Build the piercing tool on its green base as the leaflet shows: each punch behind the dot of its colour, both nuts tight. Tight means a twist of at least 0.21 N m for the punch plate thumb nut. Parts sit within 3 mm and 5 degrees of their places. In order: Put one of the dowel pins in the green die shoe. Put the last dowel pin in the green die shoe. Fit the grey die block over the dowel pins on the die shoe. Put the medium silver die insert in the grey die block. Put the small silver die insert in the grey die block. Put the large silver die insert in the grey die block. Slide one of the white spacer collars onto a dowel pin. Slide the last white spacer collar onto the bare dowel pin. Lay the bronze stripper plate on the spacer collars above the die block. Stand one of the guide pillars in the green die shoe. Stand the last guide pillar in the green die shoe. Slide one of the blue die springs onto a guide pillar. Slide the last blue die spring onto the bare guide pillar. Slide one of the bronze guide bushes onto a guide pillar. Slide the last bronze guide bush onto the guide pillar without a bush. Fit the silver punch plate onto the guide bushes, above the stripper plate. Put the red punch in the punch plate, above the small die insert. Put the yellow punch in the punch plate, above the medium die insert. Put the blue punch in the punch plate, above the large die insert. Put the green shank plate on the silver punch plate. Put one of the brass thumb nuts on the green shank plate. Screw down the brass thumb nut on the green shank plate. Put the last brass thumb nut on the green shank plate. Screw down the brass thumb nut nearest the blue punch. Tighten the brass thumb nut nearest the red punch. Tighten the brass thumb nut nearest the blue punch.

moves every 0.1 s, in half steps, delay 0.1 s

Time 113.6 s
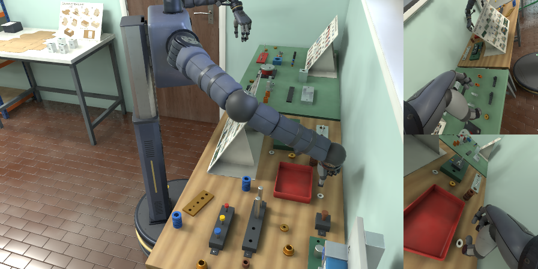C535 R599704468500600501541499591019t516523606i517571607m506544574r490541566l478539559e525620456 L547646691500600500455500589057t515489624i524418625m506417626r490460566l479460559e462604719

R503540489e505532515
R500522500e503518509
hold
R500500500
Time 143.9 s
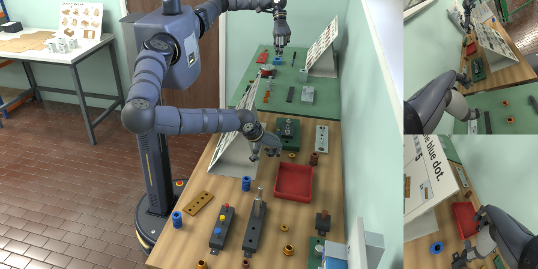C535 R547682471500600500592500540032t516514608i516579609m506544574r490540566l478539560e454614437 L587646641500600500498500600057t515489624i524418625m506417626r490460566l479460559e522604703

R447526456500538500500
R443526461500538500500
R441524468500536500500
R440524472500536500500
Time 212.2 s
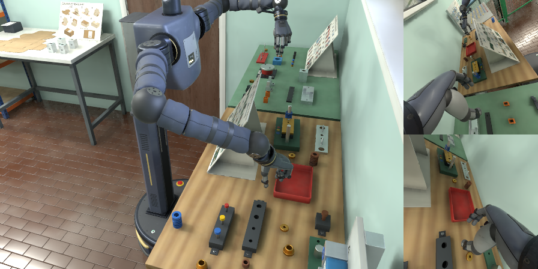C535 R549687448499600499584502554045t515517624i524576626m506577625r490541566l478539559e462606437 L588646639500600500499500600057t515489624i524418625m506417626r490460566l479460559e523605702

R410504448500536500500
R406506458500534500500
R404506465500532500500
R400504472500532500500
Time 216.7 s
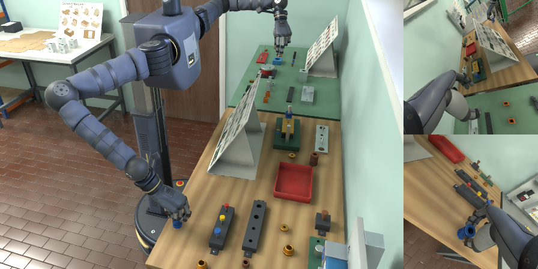C535 R472708434500600500597500475025t515526624i524565626m506566625r490540561l479540555e391613468 L588646639500600500499500600057t515489624i524418625m506417626r490460566l479460559e523605702

R500496500t502513497i498492498l500500498
R500482500m500495498r500501497l500501498
R500468500l500501498
R501464501t502514497m500494498r500501498e487490515
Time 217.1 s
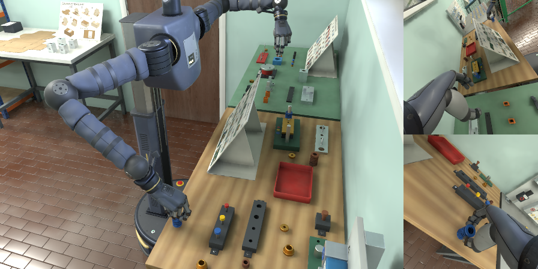C535 R472706434500600500597500475025t515526624i524565626m506566625r490541558l478541553e391612468 L588646639500600500499500600057t515489624i524418625m506417626r490460566l479460559e523605702

R499466501i499491498r500501499l500501499e487498518
R500480500t502515496r500501499e494498508
Ri499491497r500501499e500498500
Rr500501499
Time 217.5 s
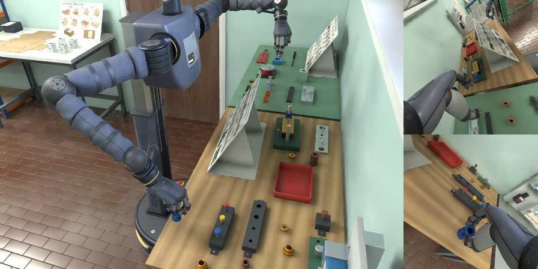C535 R472700434500600500597500475024t515526624i524565626m507566625r490542557l478542551e389611471 L588646640500600500499500600057t515489624i524418625m506417626r490460566l479460559e523604702

hold
R500496500
R504478501500498500500
R517460503500496500500
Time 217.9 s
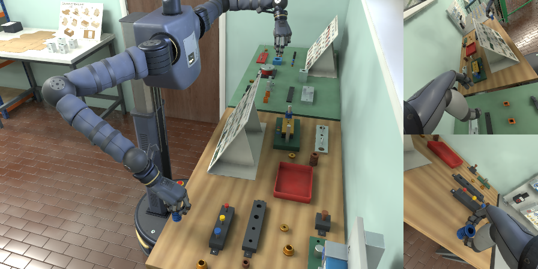C535 R472699434500600500597500475024t515526624i524565626m507566625r490543556l478542551e389611471 L588646639500600500499500600057t515489624i524418625m506417626r490460566l479460559e523604702

R549460505500490500500
R582468507500482500500
R602478507501476499500e559508434
R607484507501474499500e571510430
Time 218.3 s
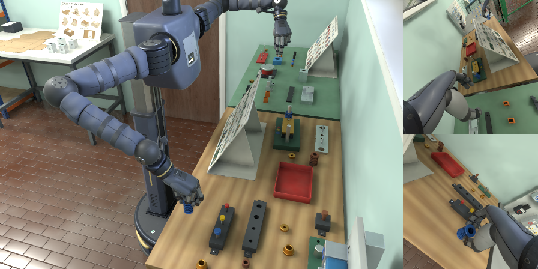C535 R485691435500600500599500485024t515526624i524565626m507566625r490543556l478542551e393608465 L588646640500600500499500600057t515489624i524418625m506417626r490460566l479460559e523604702

R607486510500474500500e580502430
R606484517500476500500e586500436
R603484522500474500500
R603484528500472500500
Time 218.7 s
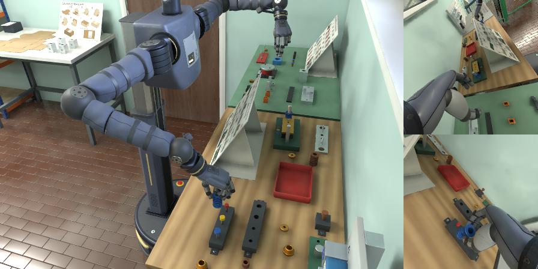C535 R508689438500600501600500505024t515526624i524565626m507566625r490543556l478542551e410609450 L588646639500600500499500600057t515489624i524418625m506417626r490460566l479460559e523604702

R603484531499472499500
R601484535499472499500
R597482542501472499500
R596482549501470499500
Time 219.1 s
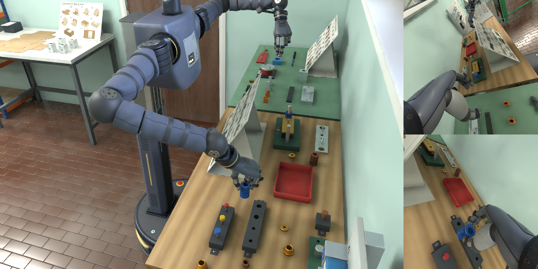C535 R531685445500600500596500526024t515526624i524565626m507566625r490543556l478542551e432607440 L588646639500600500499500600057t515489624i524418625m506417626r490460566l479460559e523604702

R590482555500470500500m499493497
R586482562500470500500e599488495
R581482569500470500500e599486501
R577482573500468500500e599490507
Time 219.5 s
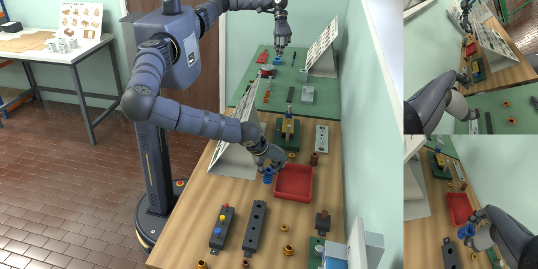C535 R548682456499600501589500545024t515526624i524565626m506565625r490543556l478542551e455604437 L588646639500600500499500600057t515489624i524418625m506417626r490460566l479460559e523604702

R571482579500468497500e590494512
R566482584500470497500
R558482588500470500500
R553482591500470500500
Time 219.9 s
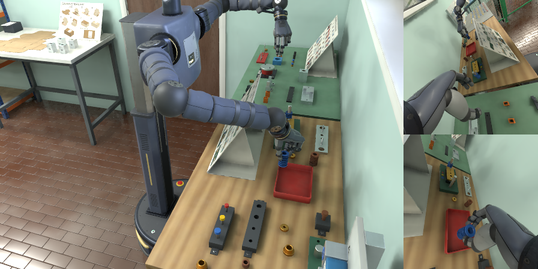C535 R566678476500600501574500568024t515526624i524565625m506565625r490543556l478542551e476603439 L588646639500600500499500600057t515489624i524418625m506417626r490460566l479460559e523605702

R547484594500472500500e577494531
R541484597500472500500e576494535
R537484601501472499500e575498539
R531484604501474499500e567500540
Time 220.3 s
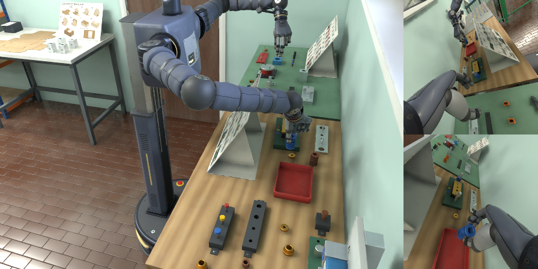C535 R576675497499600500557500582024t515526624i524565625m506565625r490543556l478542551e494602446 L588646639500600500499500600057t515489624i524418625m506417626r490460566l479460559e523604702

R527484602500474500500e567498546
R520486603500474500500e566496550
R519484605501476499500e563500553
R516488605500476500500e556502554
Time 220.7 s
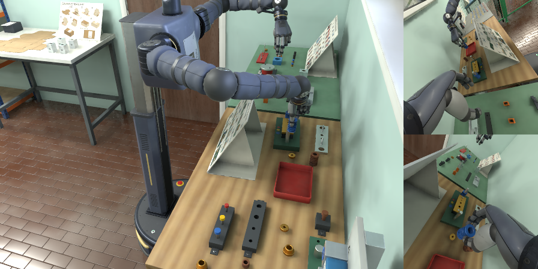C535 R582671520499600500539500592024t515526624i524565625m506565625r490543556l478542551e509602456 L588646639500600500499500600057t515489624i524418625m506417626r490460566l479460559e523604702

R512510592500478500500e556514557
R511530574501484499500e546524550
R505538542501490499500
R500536514
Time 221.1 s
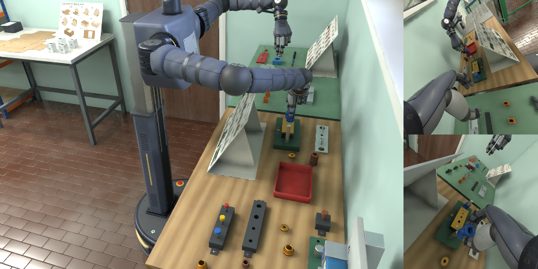C535 R585675539498600500525500597024t515526624i524565625m506565625r490543556l478542551e521604468 L588646640500600500499500600057t515489624i524418625m506417626r490460566l479460559e523604702

R500520500
R499508499
Rt501515496m500495498
hold
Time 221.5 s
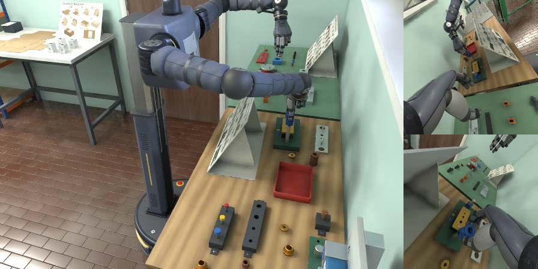C535 R585679539499600501525500597024t515526624i524565625m506565625r490543556l478542551e522608470 L588646639500600500499500600057t515489624i524418625m506417626r490460566l479460559e523604702

hold
hold
hold
R500500503499500499500
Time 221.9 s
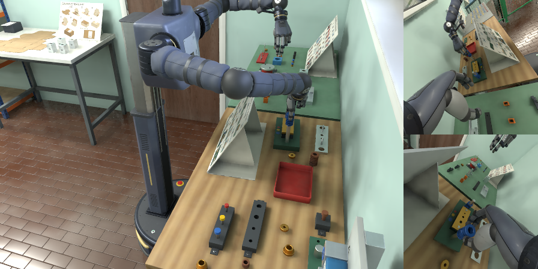C535 R585679539499600501525500597024t515526624i524565625m506565625r490543556l478542551e522608470 L588646639500600500499500600057t515489624i524418625m506417626r490460566l479460559e523604702

R500502506
R499504504499500499500
R499506501
R500506500
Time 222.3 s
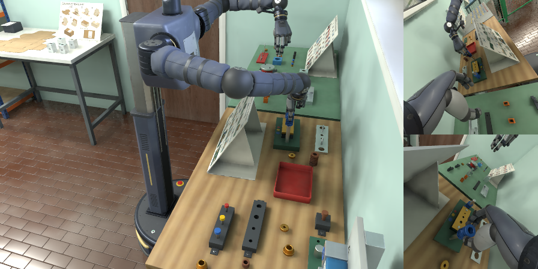C535 R585680540500600500525500597024t515526624i524565625m506565625r490543556l478542551e522608470 L588646640500600500499500600057t515489624i524418625m506417626r490460566l479460559e523604702

R500508500
R500508500
R500506500
hold
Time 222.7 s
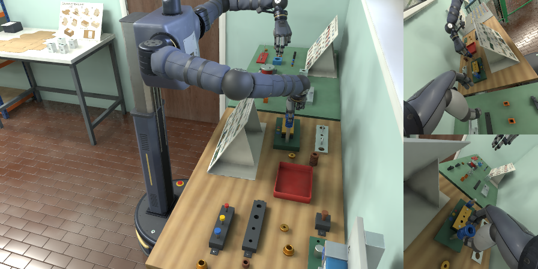C535 R585682540500600500525500597024t515526624i524565625m506565625r490543556l478542551e522609470 L588646639500600500499500600057t515489624i524418625m506417626r490460566l479460559e523604702

hold
hold
R499514499
R500532500
R500548500e504524510
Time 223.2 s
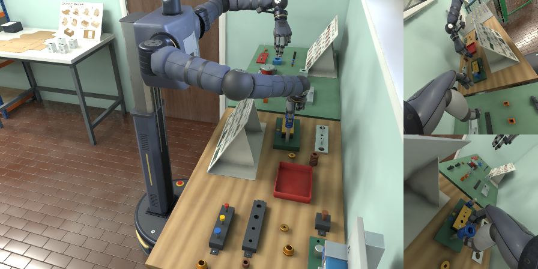C535 R585683540500600500525500597024t515526624i524565625m506565625r490543556l478542551e522610471 L588646640500600500499500600057t515489624i524418625m506417626r490460566l479460559e523604702

R500556500
R499558501
R499556501
R500540500
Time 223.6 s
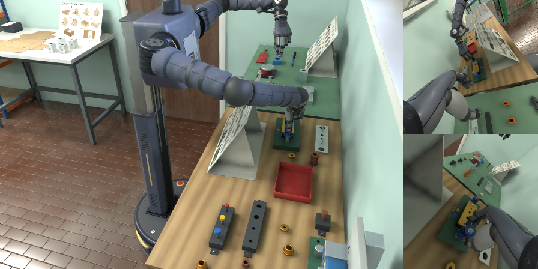C535 R585695540500600500525500597024t515526624i524565625m506565625r490543556l478542551e523617473 L588646639500600500499500600057t515489624i524418625m506417626r490460566l479460559e523604702

R500526500t502511498i499493499m500496499
R500512500t501504499i500498499m500499499
Rt500499500i500501500m500501500
Rt500498500i500502500m500502500
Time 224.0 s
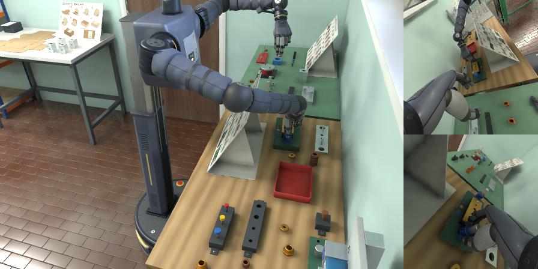C535 R585702540500600500525500597025t515526624i525565626m506566625r490543556l478542551e523622475 L588646639500600500499500600057t515489624i524418625m506417626r490460566l479460559e523604702

Rt500497500i500503500m500503500
Rt500496500i500504500m500504500
Rt500495500i499506500m500505500r500500503l501498502
Rt500498500r500499504l500499503
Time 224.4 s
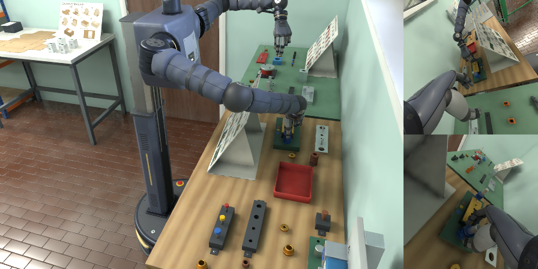C535 R585702540500600500525500597030t515523624i525568626m506568625r490543556l478542551e523622474 L588646640500600500499500600057t515489624i524418625m506417626r490460566l479460559e523604702

Rr500498507l501498505
Rr500499504l500499503
Rr499501504
Rm501501501r500500502l500500502
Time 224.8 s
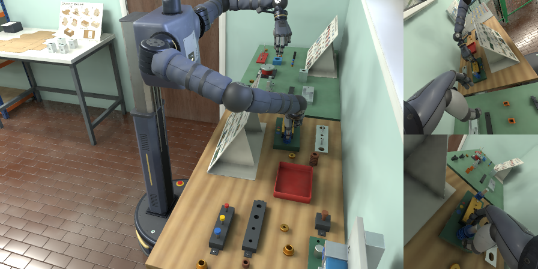C535 R585702540500600500525500597038t515520624i524573626m506572625r490541562l479540556e523622474 L588646640500600500499500600057t515489624i524418625m506417626r490460566l479460559e523604702

Rr500500502
hold
Rr500499501l500500502
R500498500r500499501
R500478500r500499501
R499454499l501500501e504464490
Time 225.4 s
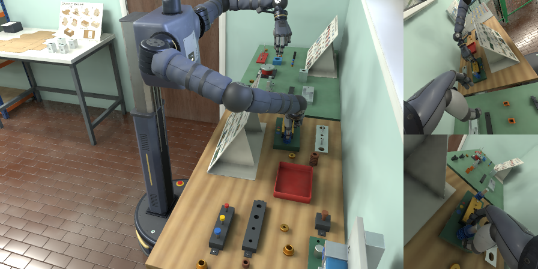C535 R585702540500600500525500597038t515520624i524573626m507574626r490541565l478540558e523622474 L588646640500600500499500600057t515489624i524418625m506417626r490460566l479460559e523604702

R497430491
R495422474
R488444442500504500500
R481478409499506501500e454482444
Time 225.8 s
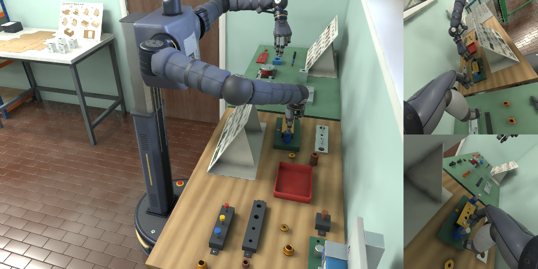C535 R585688538500600500525500597038t515520624i524573626m507574626r490540566l479539560e521613470 L588646640500600500499500600057t515489624i524418625m506417626r490460566l479460559e523605702

R479498395500510503500e448492444
R480506394501514501500e444502446
R479510395500518500500e441502448
R480510397500522500500e440498453
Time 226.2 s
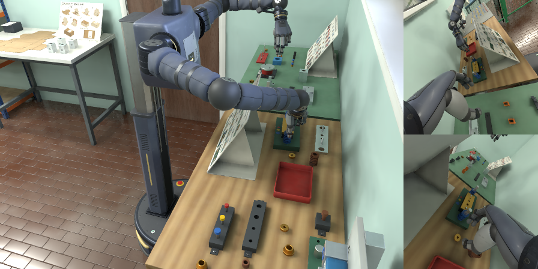C535 R580686516500600500532500595038t515520624i524573626m507574626r490540566l479539560e510611457 L588646639500600500499500600057t515489624i524418625m506417626r490460566l479460559e523604702

R480508397500526500500e438498457
R477510397500528500500e440496461
R478510398500532500500
R481508401499534501500
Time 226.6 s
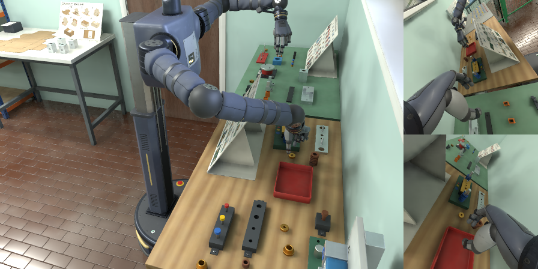C535 R576688493500600500550500587038t515520624i524573626m507574626r490540566l479539560e497610448 L588646640500600500499500600057t515489624i524418625m506417626r490460566l479460559e523605702

R483508408499536501500
R483508414500536500500
R482508419500536500500e459492484
R485506425500536500500e462488487
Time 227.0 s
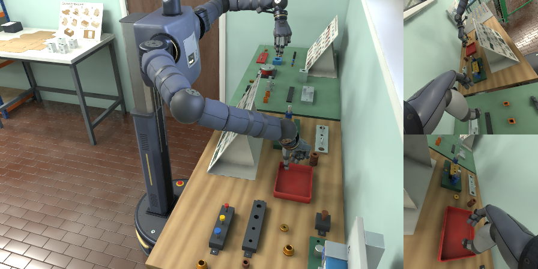C535 R572690473500600500571500570038t515520624i524573626m507574626r490540566l479539560e485611442 L588646640500600500499500600057t515489624i524418625m506417626r490460566l479460559e523605702

R487506429500536500500e470490490
R487508432500536500500
R489504435499536499500
R487506438497536500500
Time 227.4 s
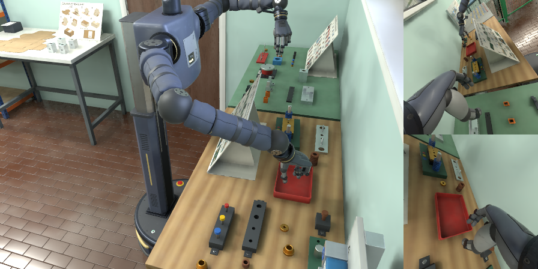C535 R569691457500600501588500548038t515520624i524573626m507574626r490540566l479539560e478609440 L588646639500600500499500600057t515489624i524418625m506417626r490460566l479460559e523604702

R488504439500536500500
R488504442500536500500
R489504443500536500500
R489504446499536499500
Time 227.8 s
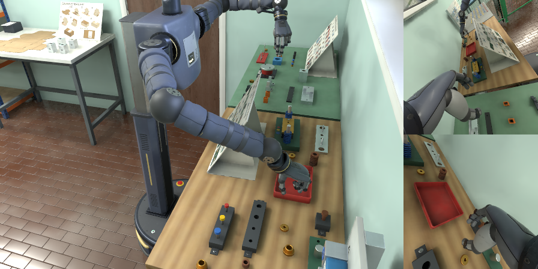C535 R566692443500600500598500522038t515520624i524573626m507574626r490540566l479539560e473607438 L588646639500600500499500600057t515489624i524418625m506417626r490460566l479460559e523604702

R489506449497536500500
R491504450500536500500e492496497
R491504450500536500500e490508498 Le500506500
R491506450500536500500e490510498 Le500500500
